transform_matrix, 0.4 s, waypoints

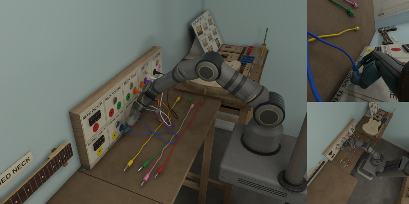R 619 98 38, 50 2 -86, -4 100 0, 4, tips 16 26 92, 16 47 92, 6 38 53. Base. Camera 76 902 797, 38 -76 -53, -90 -43 -2
matrix: -0.863 -0.039 0.503 0.619 -0.032 0.999 0.022 0.098 -0.504 0.002 -0.864 0.038; gripper: 0.004; thumb: 0.016 0.026 0.092; index: 0.016 0.047 0.092; middle: 0.006 0.038 0.053
base: 0.000 0.000 0.000

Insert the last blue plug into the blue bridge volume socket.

matrix: -0.862 -0.036 0.505 0.634 -0.030 0.999 0.020 0.097 -0.506 0.002 -0.863 0.037; gripper: 0.000; thumb: 0.018 0.052 0.074; index: 0.021 0.023 0.073; middle: 0.006 0.038 0.052
